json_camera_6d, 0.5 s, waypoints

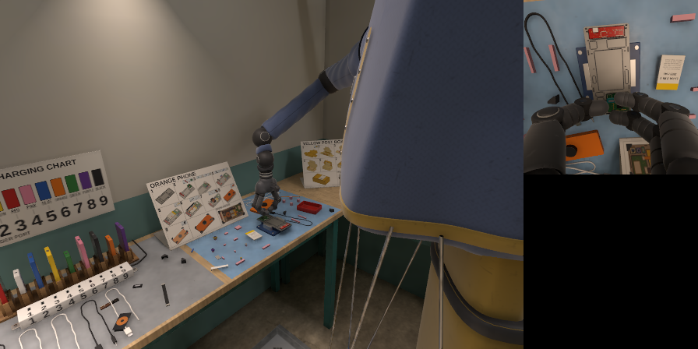R 28 179 1334, 5 94 33, -81 22 -54, 4, tips 0 -15 159, 15 14 161, -15 9 159. Base. Camera 676, -5 -94 -33
{"arm": {"position": [0.028, 0.179, 1.334], "rotation": [0.578, 0.240, -0.780, -0.814, 0.224, -0.535], "gripper": 0.004, "thumb": [0.000, -0.015, 0.159], "index": [0.015, 0.014, 0.161], "middle": [-0.015, 0.009, 0.159]}, "base": [0.000, 0.000, 0.000]}

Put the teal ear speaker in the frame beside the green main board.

{"arm": {"position": [0.044, 0.189, 1.353], "rotation": [0.578, 0.240, -0.780, -0.815, 0.226, -0.534], "gripper": 0.000, "thumb": [0.000, -0.012, 0.157], "index": [0.015, 0.008, 0.157], "middle": [-0.015, 0.009, 0.160]}, "base": [0.000, 0.000, -0.001]}
